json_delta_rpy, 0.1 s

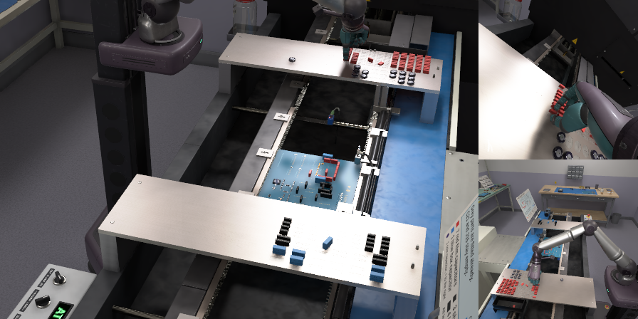R 625 107 271, 0 2 -100, 1 100 2, 4, tips 15 33 124, 16 60 126, 6 43 74, -10 40 66, -22 39 60. Base. Camera 823 -1840 1196, -22 79 -57, 96 27 1

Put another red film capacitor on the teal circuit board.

{"arm": {"position": {"x": -0.1, "y": 0.3, "z": -0.4}, "grip": 0.05}}
